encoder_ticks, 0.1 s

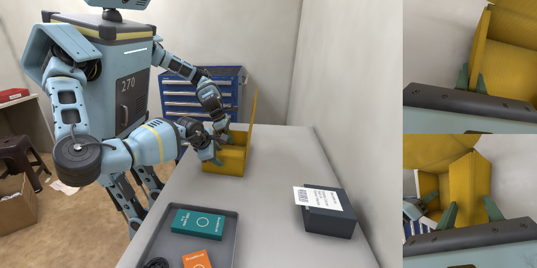R joints 58 46 -67 110 57 -49 53, 465 -111 78, 34 55 -76, 19 -84 -52, 55. L joints 69 32 -85 104 30 -75 75, 485 117 26, 47 -2 -88, -4 -100 0, 9. Torso joints 489. Base. Camera 595 -809 518, -24 87 -44, 97 25 -5
2709,2569,1289,3301,2698,1494,2652,55,2828,2410,1084,3227,2389,1192,2901,9,489,0,0,2048

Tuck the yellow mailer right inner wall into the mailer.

2725,2487,1252,3316,2472,1301,2814,42,2823,2410,1081,3221,2376,1200,2904,7,489,0,0,2048
